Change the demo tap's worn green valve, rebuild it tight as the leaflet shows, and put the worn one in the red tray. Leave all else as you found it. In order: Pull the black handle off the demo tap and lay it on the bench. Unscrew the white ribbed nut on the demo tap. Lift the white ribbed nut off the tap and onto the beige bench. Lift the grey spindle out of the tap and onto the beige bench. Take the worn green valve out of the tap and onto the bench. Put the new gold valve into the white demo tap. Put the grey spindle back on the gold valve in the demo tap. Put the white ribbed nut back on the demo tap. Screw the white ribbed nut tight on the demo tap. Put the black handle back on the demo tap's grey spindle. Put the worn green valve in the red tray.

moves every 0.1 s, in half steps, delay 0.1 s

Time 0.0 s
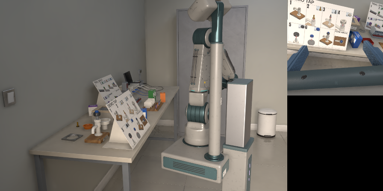C513 R575588655409525533526471592110e580511598

hold
E510504
E536512
E569523
E596532
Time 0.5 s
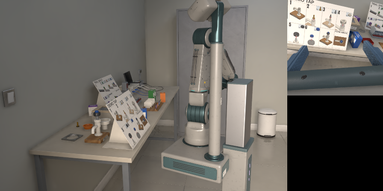C513 R575588655409525533526471592110e580511598

E606536
E595533
E565523
hold
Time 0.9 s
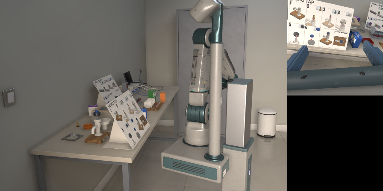C513 R575588655409525533526471592110e580511598

hold
hold
hold
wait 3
R500492500e500492500
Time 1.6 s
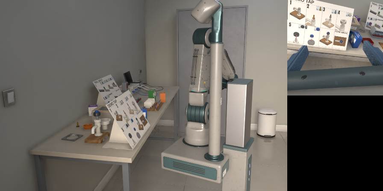C513 R575588655409525533526471592110e580511598

R500478500e500478500
R500460500e499464498
R500450500e497456493
R500448500e497456493
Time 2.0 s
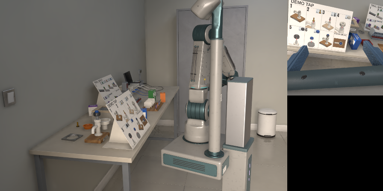C513 R575582655409525533526472592110e580507598

R500454500e498458496
R500460500e501458502
R500474500e507460512
hold
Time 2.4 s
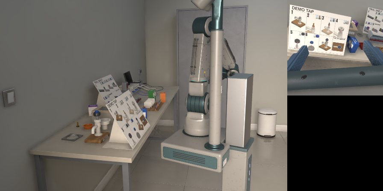C513 R575573655409525533526471592110e579497597

hold
hold
hold
hold
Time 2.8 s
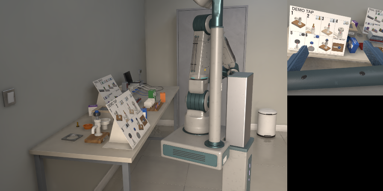C513 R575573655409525533526471592110e580495598

B500500501
B500500505
B499500513
B499500522
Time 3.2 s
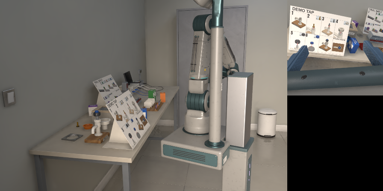C513 R575572655409525532525471593110e580495598

B499500531
B499500538
R498500501 B498500544
B497500550
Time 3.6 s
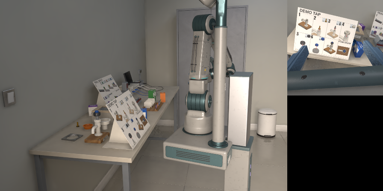C513 R569573653406525524516471594110e579495598

B497500557
B497500563
B497500568
B497500572
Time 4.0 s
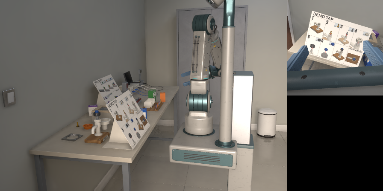C513 R558573649403525507500472596110e578495596

B497500577
B497500581
B496500584
B496500586
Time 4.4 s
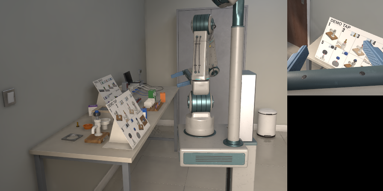C513 R545573641404525486479471593110e577495594

B496500587
B496500587
R498500500 B496500587
B496500587
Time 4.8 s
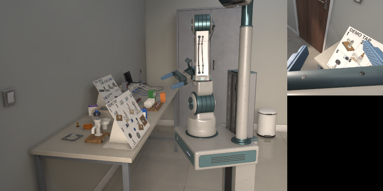C513 R533573628411525462456472585110e576495591

B496500585
B496500582
B497500579
B497500576
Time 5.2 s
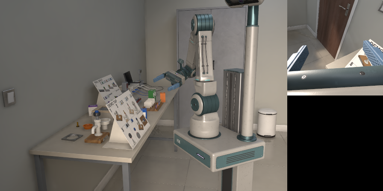C513 R525573614423525442437471572110e575495587

B497500571
B497500565
B497500560
B497500554
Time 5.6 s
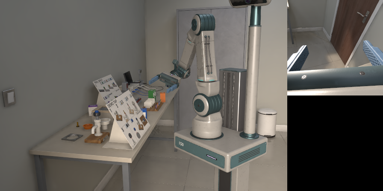C513 R521573600436525427423471558110e576495585

B497500547
B498500539
B499500532
R500500500 B499500525
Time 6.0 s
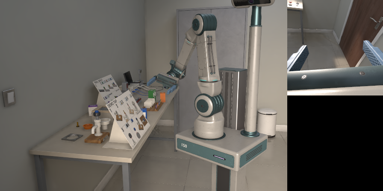C513 R520572592446525420416471547110e577495583

B499500517
R502498503 B499500509
B501500502
R500500500 B506500499
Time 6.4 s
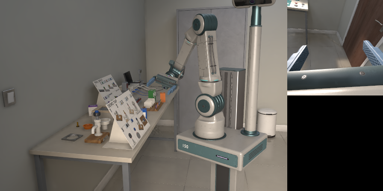C513 R520572589450525417414471543110e577495582

B514500497
B521500496
B528500494
B535500493
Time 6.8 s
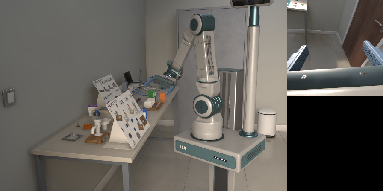C513 R516572584450525417415471544110e573495579

B542500493
B548499493
B553499492
B558499492
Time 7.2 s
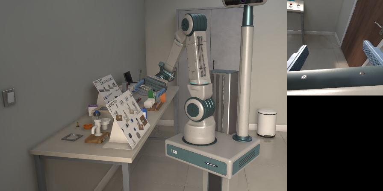C513 R504572573448525418416471545110e562495567

B562499494
B566499493
B569499493
B572499492
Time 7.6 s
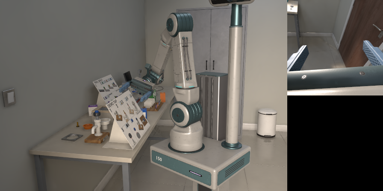C513 R485572556446525420417471547110e543495549

B573499492
B574499492
B575499492
B575499491
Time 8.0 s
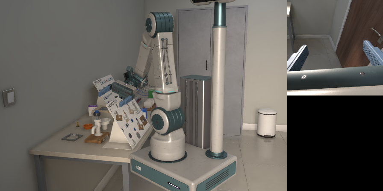C513 R462572536444525421418471549110e521495528

B573499492
B571500492
B568500493
B565500491
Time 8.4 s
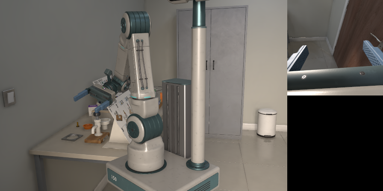C513 R440572517442525422419471551110e498495508

B561499491
B557499492
B552500494
B546500496
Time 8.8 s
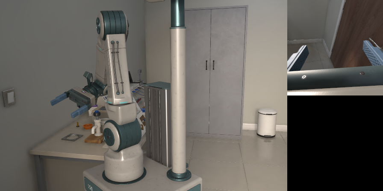C513 R421572503440525424420472553110e478495491

B540500496
B533500495
B526500496
B519500497
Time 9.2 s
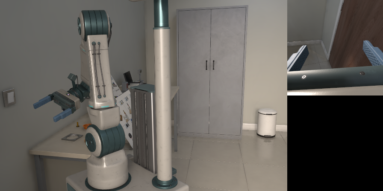C513 R408572493439525425421472554110e465495480

B512500498
hold
B502500497
B502500493
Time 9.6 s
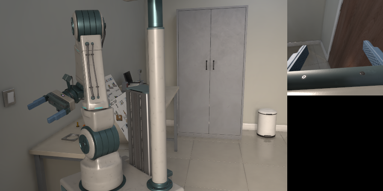C513 R405572491439525425421472555110e460495477

B503500487
B504500482
B506500476
B508500471
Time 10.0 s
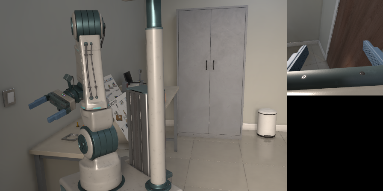C513 R405572493436525427424471558110e459495477

R497500500 B509500466
B510500462
B511499458
B512499453
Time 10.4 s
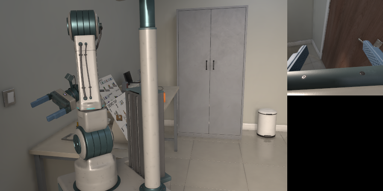C513 R403572498429525434430471565110e456495476

R500500500 B514499449
B515499445
B516499441
B516499437
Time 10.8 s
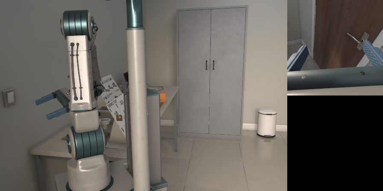C513 R403572506420525446441471575110e452495476

B517499433
B519499430
B520498426
B520498424
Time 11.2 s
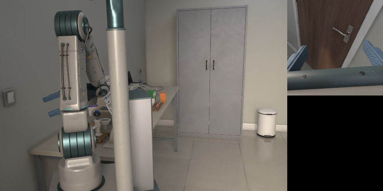C513 R404572515410525463457471586110e446495477

B520498421
R502500500 B521498421
B522498417
B523498416
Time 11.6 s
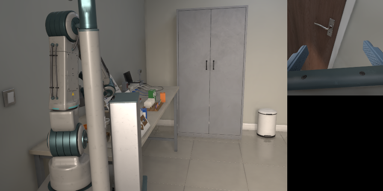C513 R408572526404525485478471593110e440495479

B523498414
B523498413
B523498412
B523498412
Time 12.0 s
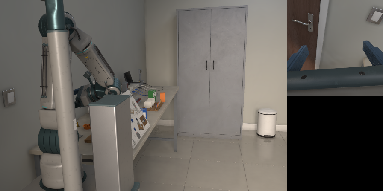C513 R414572537404525510503471596110e433495483

B523498411
B523497411
B523497411
B523497414
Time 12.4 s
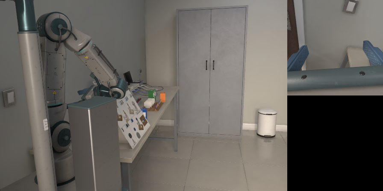C513 R424572546410525535528471592110e428495488

B523498416
B523498416
B522498416
B521498417
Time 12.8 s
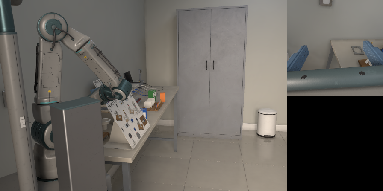C513 R435572552421525557550471582110e424495495

B521498420
B520498423
B519498426
B519498429
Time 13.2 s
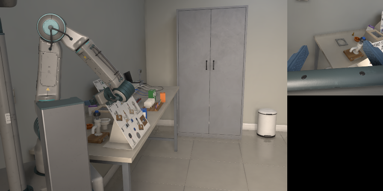C513 R446572555437525573568471568110e423495502

B518498431
B517498435
B516498439
B515498443
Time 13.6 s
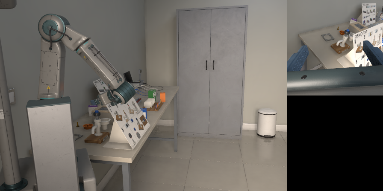C513 R456572555453525585580471553110e423495508

B513498447
B512498452
R500500500 B511498456
B511498460
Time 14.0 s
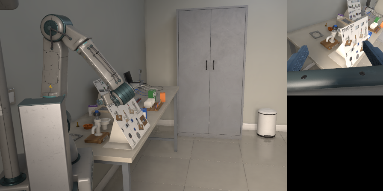C513 R464572553466525591587471540110e423495513

B509498464
B508498470
B506498475
B505498479
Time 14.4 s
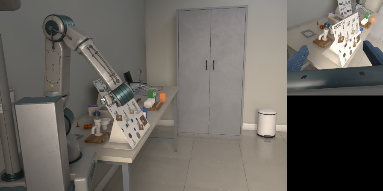C513 R468572552475525594591471531110e424495516

B503498484
B502498488
hold
hold
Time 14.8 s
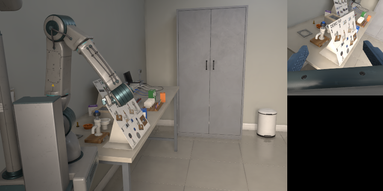C513 R470572552479525595592471528110e425495517

hold
R491494517499496506500 B500500500
R480486539496494514496
R466478566493490521500
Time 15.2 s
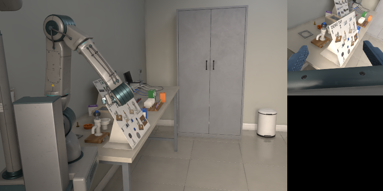C513 R469572554477525594592474530110e424495518

R455472582492486525500
R450470592492484529500
R447470597491482533496
R447474599491482533500
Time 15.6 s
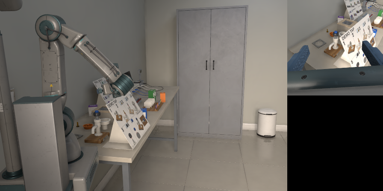C513 R460566572462525589591495540102e416494519

R447478599491484531500
R448484601484492524500
R448490601478498515496
R449498599471504504500
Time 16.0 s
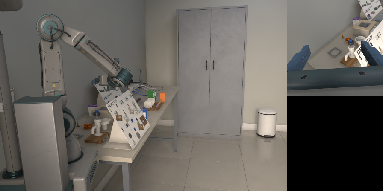C513 R449562593449525582586517548098e414494520

R453504600466508497500
R453508600463510492500
R453512600463510492500
R453518598465510493500
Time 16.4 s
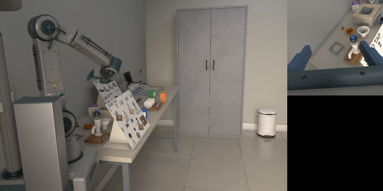C513 R439564614454546576589526538098e408494519

R453522596464510495496
R454530588462510494500
R458540579465510493500
R466548566475516490500
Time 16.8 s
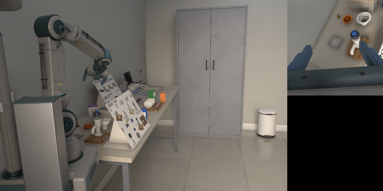C513 R429569633460567563592531525094e413494524

R472554552488522488496
R476558541498528484500
R481564535505532482500
R486572528509534481500
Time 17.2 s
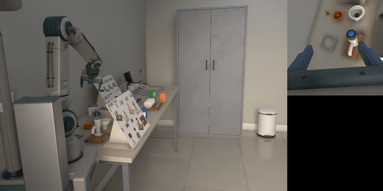C513 R423581644477575563597524507090e418495532

R489578521509534481500
R490568513508528485500
R490554511508522487500
R497548508506520489500
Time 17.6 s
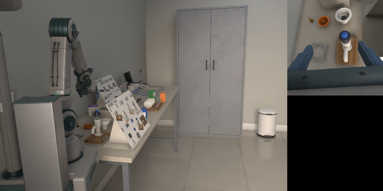C513 R420595648500572570598513487090e420496539

R493556507504520486496
R491570509506526485500e500524579
R492572511506528485500
R498558514506524487500
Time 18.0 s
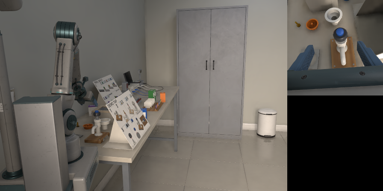C513 R419608650518568571596504471086e421499551

R504534513505516491500
R503514507503508494500
hold
hold
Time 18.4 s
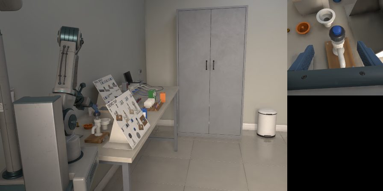C513 R419614653529564571592500462086e421505564

hold
R510506514
R520514531500500502484
R525526546
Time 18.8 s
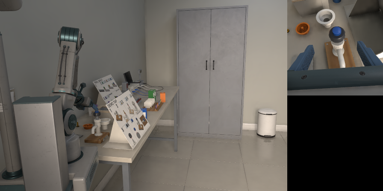C513 R420615654529564571592500462086e421505565

R527534551500500500476
R522534544
R517530537
R512524528
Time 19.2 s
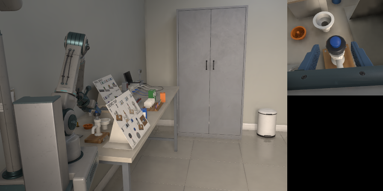C513 R425621664529565570592500462062e425511574

R509520522
R504512513
hold
hold
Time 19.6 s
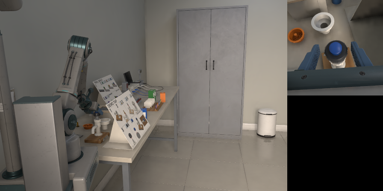C513 R427625668529565571592500462062e427515579

R500498498500500500468
R500500500
hold
hold
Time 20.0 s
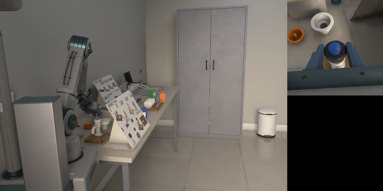C513 R427625668530565570592500461043e427515579

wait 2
R498494500
R498486500
R500474500
R497466495
R487474480
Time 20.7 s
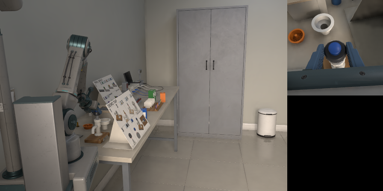C513 R427622668529565571592500462043e426514577

R472486457500504500500
R459510435500506500500
R451536424500506500500
R447550421500506500500
